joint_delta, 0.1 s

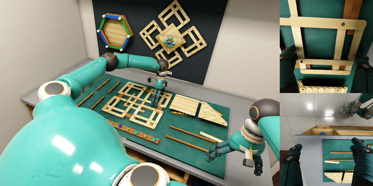R joints 109 106 -67 123 112 -93 -69, 389 -343 988, 1 2 -100, -40 92 1, 126, tips 0 -75 146, 12 74 147, -12 74 147. L joints 111 45 -89 58 -79 79 55, 650 175 821, 0 0 -100, 94 33 0, 126, tips 0 83 141, 12 -82 141, -12 -82 142. Torso joints 395. Base. Camera -53 -338 1507, 57 56 -60, 71 -71 2

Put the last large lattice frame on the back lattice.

Rt500500500i500500500m500500500 L501500500499501502499500t500495502i500504502m500503501 B500500500
